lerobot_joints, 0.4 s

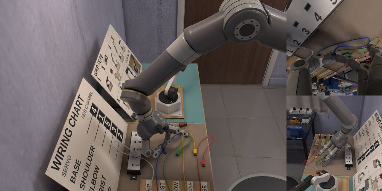R joints -27 59 -7 80 -5 72 107, 560 242 43, -34 -1 -94, -38 -91 15, 4, tips 0 -15 159, 30 99 174, 0 12 161, -30 106 171. Torso joints 874. Camera 321 830 888, 34 -66 -66, -91 -42 -5
{"j1.pos": -27.4, "j2.pos": 59.3, "j3.pos": -7.5, "j4.pos": 79.7, "j5.pos": -4.9, "j6.pos": 71.5, "j7.pos": 107.4, "grip.pos": 3, "thumb_x.pos": 0.0, "thumb_y.pos": -15.3, "thumb_z.pos": 158.7, "index_x.pos": 30.3, "index_y.pos": 98.8, "index_z.pos": 173.8, "middle_x.pos": 0.0, "middle_y.pos": 12.0, "middle_z.pos": 161.0, "ring_x.pos": -30.3, "ring_y.pos": 106.0, "ring_z.pos": 170.9, "t1.pos": 873.7}

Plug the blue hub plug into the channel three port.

{"j1.pos": -29.4, "j2.pos": 50.9, "j3.pos": -8.2, "j4.pos": 92.1, "j5.pos": -0.6, "j6.pos": 50.5, "j7.pos": 109.3, "grip.pos": 0, "thumb_x.pos": 0.0, "thumb_y.pos": -5.3, "thumb_z.pos": 152.2, "index_x.pos": 30.3, "index_y.pos": 94.8, "index_z.pos": 176.3, "middle_x.pos": 0.0, "middle_y.pos": -4.0, "middle_z.pos": 151.5, "ring_x.pos": -30.3, "ring_y.pos": 98.2, "ring_z.pos": 175.1, "t1.pos": 873.7}
